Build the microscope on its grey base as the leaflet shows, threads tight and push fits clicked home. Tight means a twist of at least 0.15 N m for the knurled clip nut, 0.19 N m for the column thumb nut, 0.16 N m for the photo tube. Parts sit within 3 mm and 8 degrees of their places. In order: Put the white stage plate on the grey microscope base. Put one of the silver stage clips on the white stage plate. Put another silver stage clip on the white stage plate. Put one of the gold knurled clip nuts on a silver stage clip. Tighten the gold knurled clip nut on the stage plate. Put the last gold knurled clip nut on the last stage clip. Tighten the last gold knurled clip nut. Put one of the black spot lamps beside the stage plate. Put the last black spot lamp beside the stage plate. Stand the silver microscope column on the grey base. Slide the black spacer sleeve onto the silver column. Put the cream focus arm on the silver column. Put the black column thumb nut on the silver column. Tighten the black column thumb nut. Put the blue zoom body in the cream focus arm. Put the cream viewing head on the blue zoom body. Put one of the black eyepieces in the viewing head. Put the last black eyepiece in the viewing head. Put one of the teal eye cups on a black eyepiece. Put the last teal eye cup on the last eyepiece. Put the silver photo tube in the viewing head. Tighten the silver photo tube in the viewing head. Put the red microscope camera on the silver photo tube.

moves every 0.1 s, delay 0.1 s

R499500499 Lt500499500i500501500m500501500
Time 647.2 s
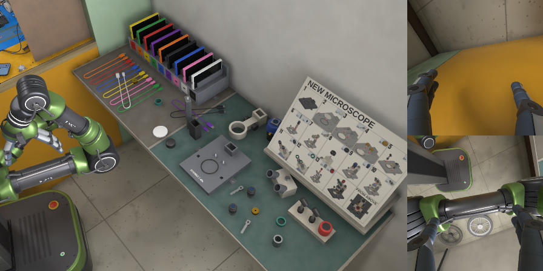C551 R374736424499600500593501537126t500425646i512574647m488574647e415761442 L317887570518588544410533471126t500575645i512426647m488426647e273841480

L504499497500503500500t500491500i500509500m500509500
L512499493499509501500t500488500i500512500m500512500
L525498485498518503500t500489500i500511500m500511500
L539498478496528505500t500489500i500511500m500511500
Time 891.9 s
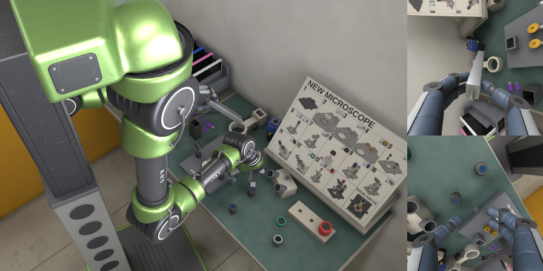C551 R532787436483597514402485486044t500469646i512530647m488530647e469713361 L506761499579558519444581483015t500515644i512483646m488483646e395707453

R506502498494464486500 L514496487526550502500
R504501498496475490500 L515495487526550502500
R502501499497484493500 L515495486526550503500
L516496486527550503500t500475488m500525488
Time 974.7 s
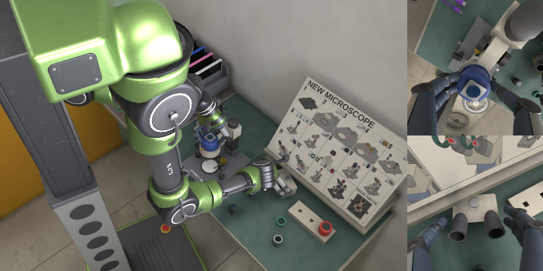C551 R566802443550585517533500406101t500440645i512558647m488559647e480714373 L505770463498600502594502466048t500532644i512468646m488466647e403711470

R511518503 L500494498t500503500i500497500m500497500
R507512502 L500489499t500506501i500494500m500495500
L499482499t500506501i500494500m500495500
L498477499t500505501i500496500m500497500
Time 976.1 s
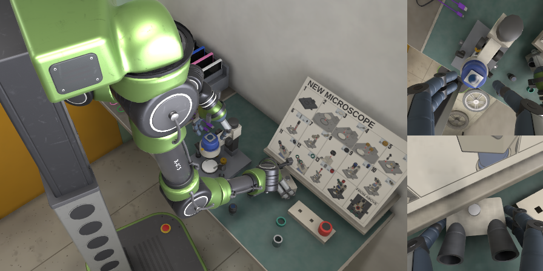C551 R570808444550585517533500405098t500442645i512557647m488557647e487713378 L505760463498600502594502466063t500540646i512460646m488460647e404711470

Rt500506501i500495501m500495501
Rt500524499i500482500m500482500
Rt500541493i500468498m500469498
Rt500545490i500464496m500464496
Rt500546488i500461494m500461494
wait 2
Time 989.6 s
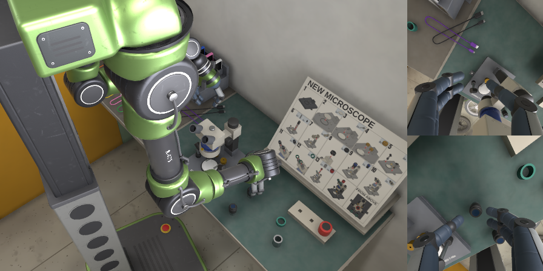C551 R541797435500600500520500402040t500471646i512528647m488528647e481703373 L502762501500600500594500466039t500529646i512472647m488472647e413701460

R500520500
R499523500
R500520500
R499514499
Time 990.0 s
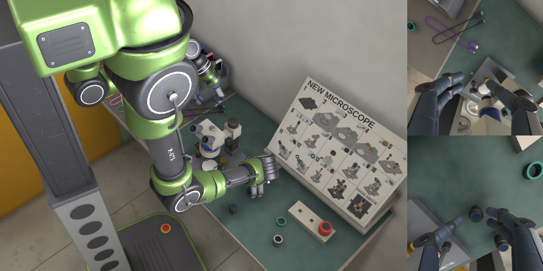C551 R541802435500600500520500402040t500471646i512528647m488528647e483703375 L502762501500600500594500466039t500529646i512472647m488472647e413701460

R500508499
R499503499
hold
hold
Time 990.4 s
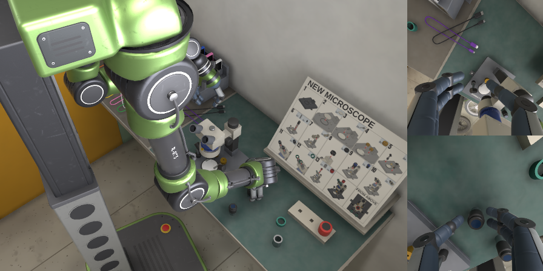C551 R541806435500600500520500402040t500471646i512528647m488528647e485703376 L502762501500600500594500466039t500529646i512472647m488472647e413701460

hold
Rt500502500i500498500m500498500
Rt500510500i500490500m500490500
Rt500503499i500498499m500497499
Rt500501500i500499500m500499500
Rt500505500i500495500m500495500
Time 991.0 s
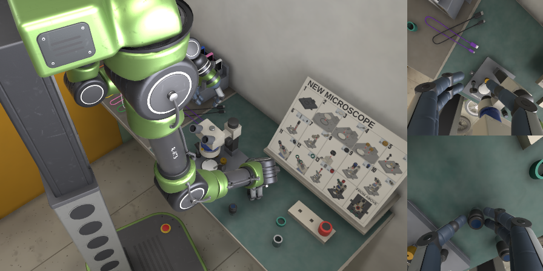C551 R541806435500600500520500402028t500477645i512522647m488522647e485703376 L502762501500600500594500466039t500529646i512472647m488472647e413701460

Rt500504500i500496500m500496500
Rt500505500i500495500m500495500
Rt500503499i500498499m500498499
Rt500509497i500494498m500493498
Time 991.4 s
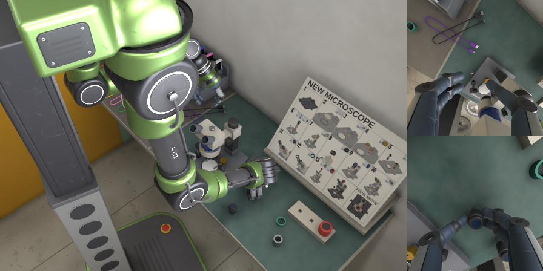C551 R541806435500600500520500402024t500479646i512520646m488520647e485703376 L502762501500600500594500466039t500529646i512472647m488472647e413701460

Rt500514494i500490496m500489496
Rt500514494i500490496m500488496
Ri500489497m500487496
hold
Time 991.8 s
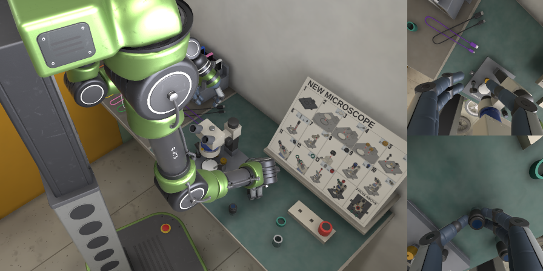C551 R541806435500600500520500402020t500482644i512519646m488520646e485703376 L502762501500600500594500466039t500529646i512472647m488472647e413701460

hold
R500497500
R499493500
R496483499500498497500
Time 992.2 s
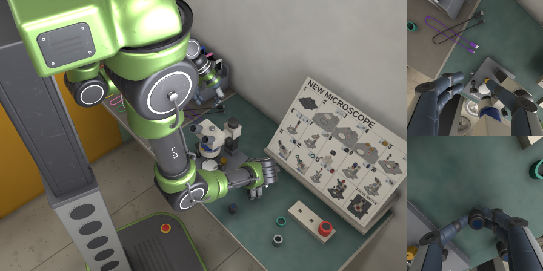C551 R541806435500600500520500402020t500482644i512518646m488519646e485703376 L502762501500600500594500466039t500529646i512472647m488472647e413701460

R491472498500494494500
R481458495500489488500
R470448492500485483500
R461443489500482481500t500514495i500488495m500486495
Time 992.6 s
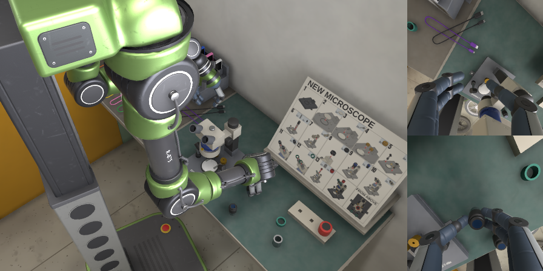C551 R539798434507600500525498403020t500482644i512518646m488519646e478703371 L502762501500600500594500466039t500529646i512472647m488472647e413701460

R456441488500480481500
R453441488501479482500
R452442489502478482500i500488496
R452442492502477483500
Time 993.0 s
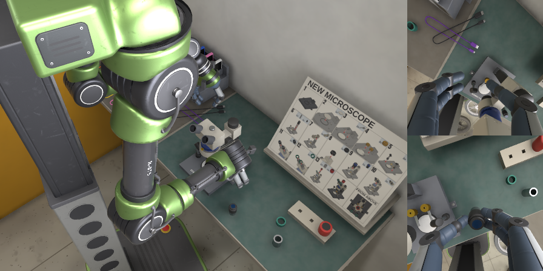C551 R525779431528596504545491411020t500482644i512518646m488519646e460699353 L502762501500600500594500466039t500529646i512472647m488472647e413701460

R451443495503476484500
R451443501503475485500
R451445506504475484500
R453451517504474483500
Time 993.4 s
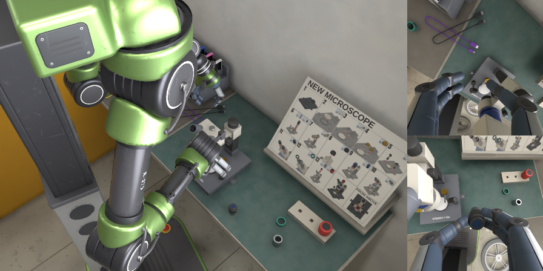C551 R509759429544588517565482426020t500482644i512518646m488519646e457692331 L502762501500600500594500466039t500529646i512472647m488472647e413701460

R457460527505474481500
R469475532505477483500
R480489532505481485500
R489498524503487489500
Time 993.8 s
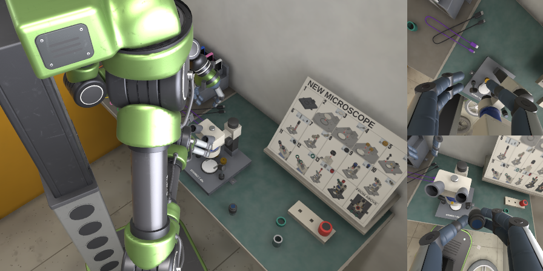C551 R495744437553576536579470447020t500482644i512518646m488519646e476689322 L502762501500600500594500466039t500529646i512472647m488472647e413701460

R494501516502492493500
hold
R499501502501498499500
hold
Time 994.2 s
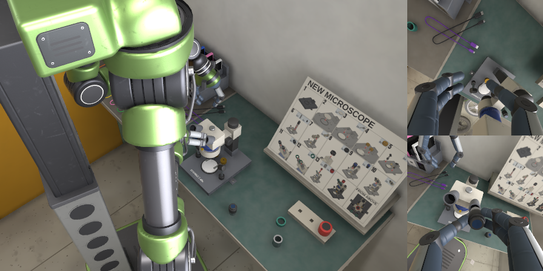C551 R493744444556570545582463456020t500482644i512518646m488519646e480691325 L502762501500600500594500466039t500529646i512472647m488472647e413701460

hold
R499500500
hold
hold
hold
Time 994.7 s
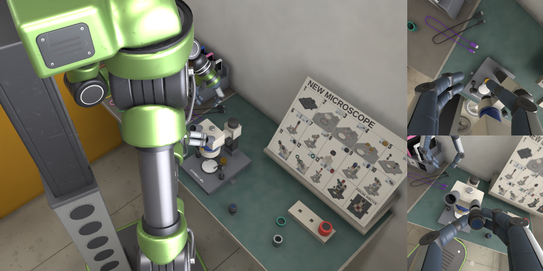C551 R493744444556569546582463456020t500482644i512518646m488519646e480691325 L502762501500600500594500466039t500529646i512472647m488472647e413701460

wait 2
R500500501500501499500
R501502502500501498500
R501504503500502498500
R502504503500501498500
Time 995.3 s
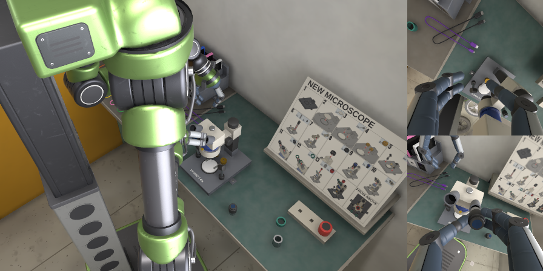C551 R493744444556569545581463456020t500482644i512518646m488519646e480691325 L502762501500600500594500466039t500529646i512472647m488472647e413701460

R502504503
hold
R501502501
R501501501
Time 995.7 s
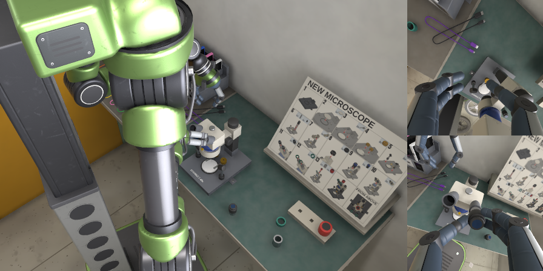C551 R494746445558568545580461455020t500482644i512518646m488519646e480692327 L502762501500600500594500466039t500529646i512472647m488472647e413701460

R501501501
R502502501
R502503502
R503504503
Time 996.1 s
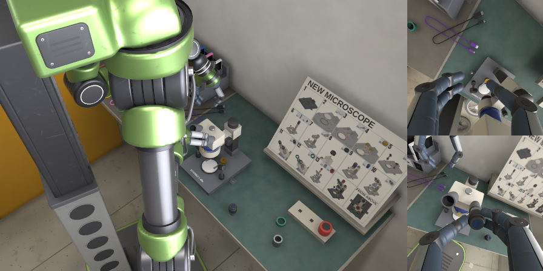C551 R494746445558568545580461455020t500482644i512518646m488519646e480692327 L502762501500600500594500466039t500529646i512472647m488472647e413701460

R503505503
R503505503
R504505503
R504504503
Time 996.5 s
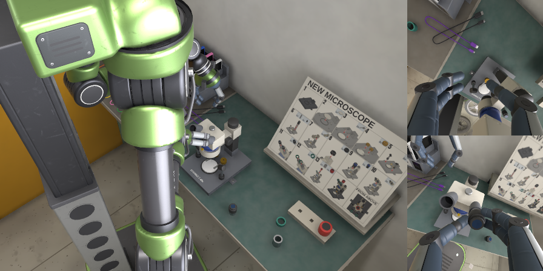C551 R496748446558568545580461455020t500482644i512518646m488519646e478692328 L502762501500600500594500466039t500529646i512472647m488472647e413701460

R503504503
hold
Rt500513496m500485495
hold
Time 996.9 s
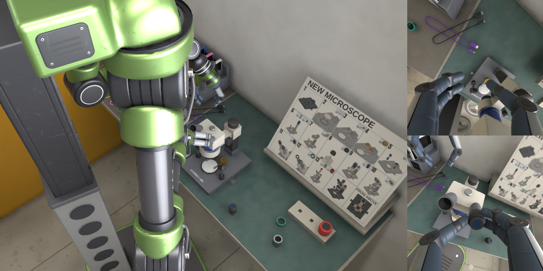C551 R497749447558568545580461455020t500482644i512518646m488519646e477693329 L502762501500600500594500466039t500529646i512472647m488472647e413701460

hold
R500500500t500509497i500492497m500491496
R499499499t500502499i500498499m500498499
R499498499t500499500i500501500m500501500
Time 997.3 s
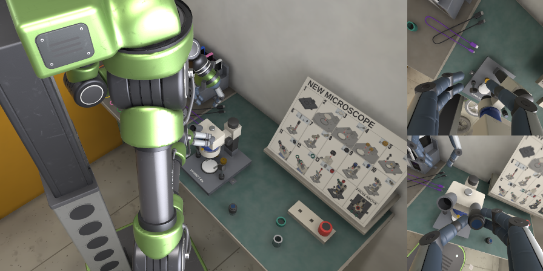C551 R497749447558568545580461455020t500481645i512518646m488519646e477693329 L502762501500600500594500466039t500529646i512472647m488472647e413701460

R498498498t500498500i500503500m500502500
R496496497t500497500i500504500m500504500
R494493495t500495500i500506500m500506500
R490488492t500492500i500508500m500508500
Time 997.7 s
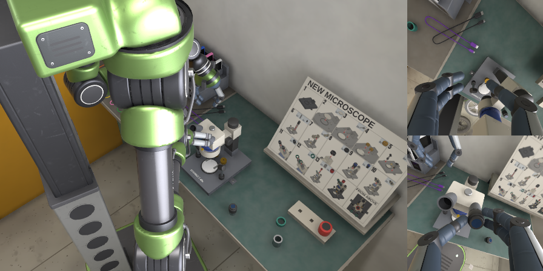C551 R496749447558568545580461455026t500478645i512521646m488521646e478693328 L502762501500600500594500466039t500529646i512472647m488472647e413701460

R487484487500501502500m500506500
R489486474499508511500
R496494460497516520500
R512508456497524524500
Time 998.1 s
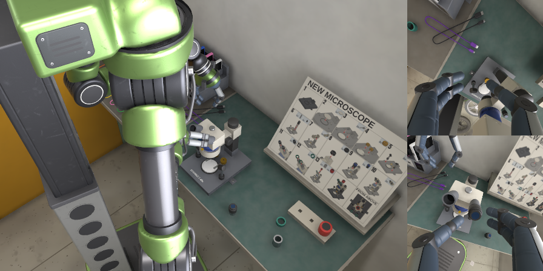C551 R493744442556570543581464453040t500471645i512528646m488529646e481691324 L502762501500600500594500466039t500529646i512472647m488472647e413701460

R529521458497529522500 L499499499
R543531466498532519500 L501494493501503498500
R552537472498534516500 L503488485502508496500
R557540478498534513500 L508478471503515493500
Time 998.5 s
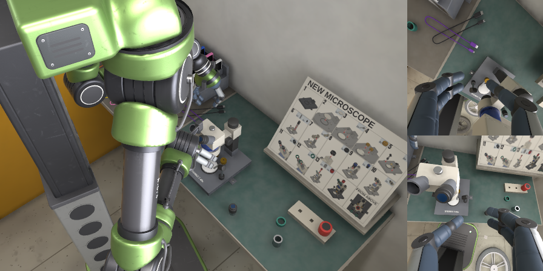C551 R501750428546585524569482430041t500470645i512529646m488529646e463687320 L502761500501600501594500465039t500529646i512472647m488472647e413701460

R560542480498534512500 L512469458505521489500
R562543481499532511500 L516464445506526487500
R563543482500531511500 L519463437506529487500
R562544482501529511500 L521469432505531488500
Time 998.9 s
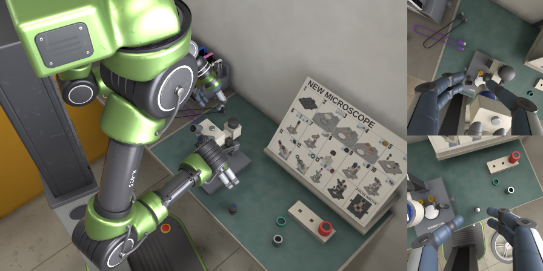C551 R520765420538592506539490409041t500470645i512529646m488529646e448693340 L506752488512599505584493446039t500529646i512472647m488472647e406700460

R562544483502528511500 L523478428504531489500
R561545483502527512500 L523490426503530492500
R561545483503526512500 L523500425503529494500
R559546483504525513500 L522514427502528497500
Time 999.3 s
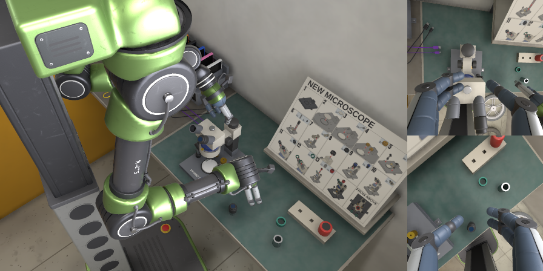C551 R541780415524597497508495400041t500470645i512529646m488529646e456700360 L514744464526596504558488419039t500529646i512472647m488472647e404700467

R556546483505524513500 L520527430502527500500
R546542486505521512500 L516542437501525503500
R534535489504517510500 L511553444501523506500
R520526493503512508500 L506562452502520508500
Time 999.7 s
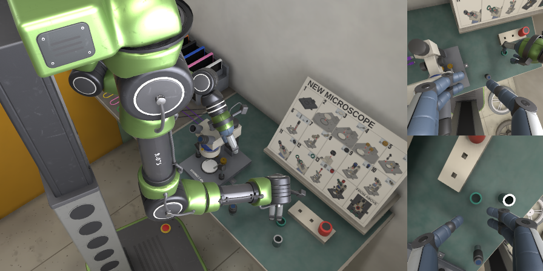C551 R562798409506600498477499403041t500470645i512529646m488529646e482703372 L522753438527596498526491404039t500529646i512472647m488472647e419703471

R510516496502508505500 L504567457502518510500
R503508498 L502570462503516513500
L502570467504515514500
L501563474504513513500
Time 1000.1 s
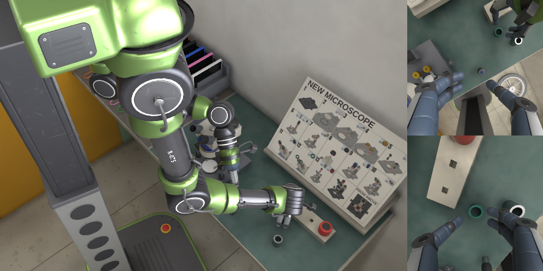C551 R566803408500600500468500405041t500470645i512529646m488529646e488702374 L524774425516599497508496400039t500529646i512472647m488472647e432703468

R499500500 L500553481503510511500
L499538489501507508500
L498524494500504505500
L498512498500502503500
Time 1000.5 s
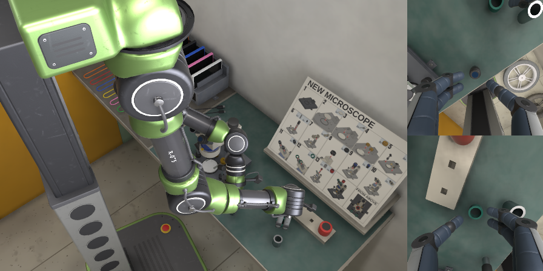C551 R566804407500600500468500405041t500470645i512529646m488529646e488702374 L524793417502600500495500400039t500529646i512472647m488472647e451700461

hold
hold
R499499501 L499500501
hold
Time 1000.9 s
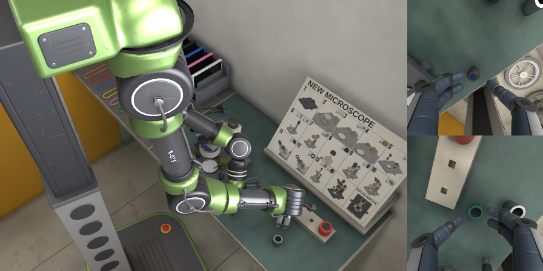C551 R565804408500600500468500405041t500470645i512529646m488529646e488702374 L524796416499600500493500400039t500529646i512472647m488472647e454699460

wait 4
L499500501
hold
hold
hold
L499507501500500499500
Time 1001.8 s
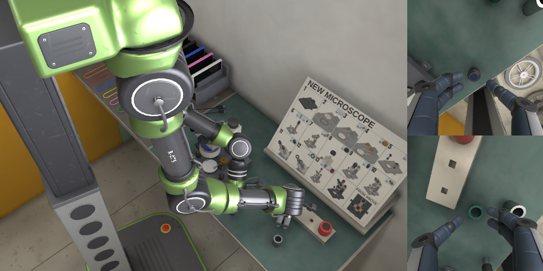C551 R566804408500600500468500405041t500470645i512529646m488529646e488702374 L524797417499600500493500400039t500529646i512472647m488472647e455699460

L500514502
L500521502
L500523501
L499519500
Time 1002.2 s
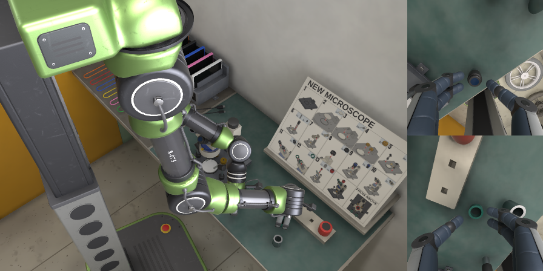C551 R566804408500600500468500405041t500470645i512529646m488529646e488702374 L524802417500600500493500400039t500529646i512472647m488472647e457698459

L498513500
L498506500500500499500
hold
hold
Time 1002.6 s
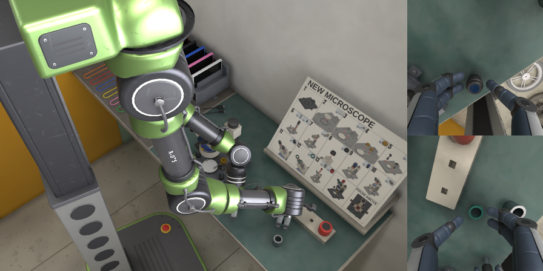C551 R566804408500600500468500405041t500470645i512529646m488529646e488702374 L524806417500600500494500400039t500529646i512472647m488472647e462695457

hold
Lt500491500i500509500m500509500
Lt500498500i500502500m500502500
Lt500492498i500506499m500507499
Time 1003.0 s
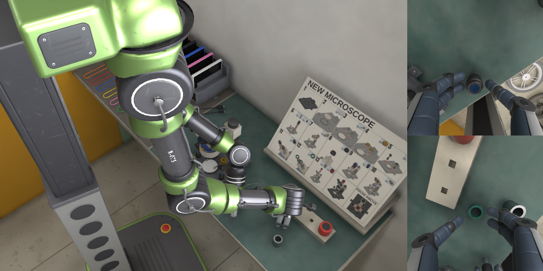C551 R566804408500600500468500405041t500470645i512529646m488529646e488702374 L524806417500600500494500400032t500525646i512476647m488476647e462696457

Lt500495500i500505500m500506500
Lm500505500
Lt500502501i500504500m500501500
Lt500496499i500503499m500504499
